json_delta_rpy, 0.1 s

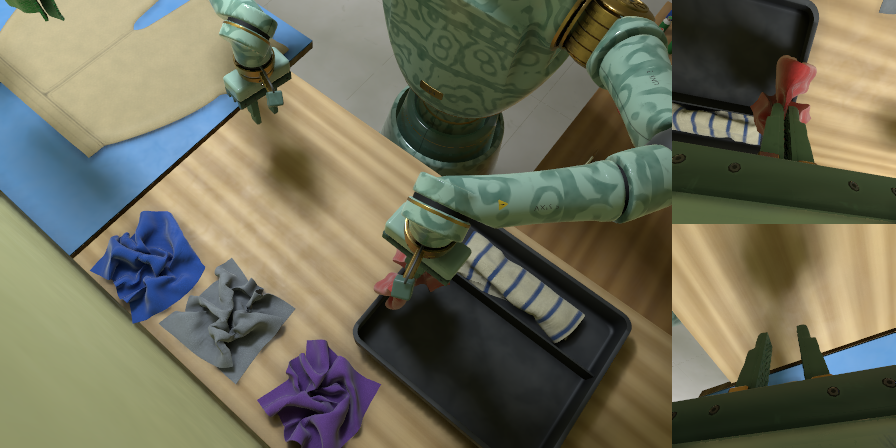R 473 -186 102, 0 2 -100, 98 -17 0, 29. L 569 233 184, 0 1 -100, -1 -100 -1, 3. Base. Camera 856 305 933, -32 -26 -91, -65 76 1

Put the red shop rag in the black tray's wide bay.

{"left": {"position": {"x": 0.7, "y": 15.1, "z": -0.9}, "rotation": {"roll": 0.0, "pitch": 0.2, "yaw": 0.2}, "grip": 0.01}}
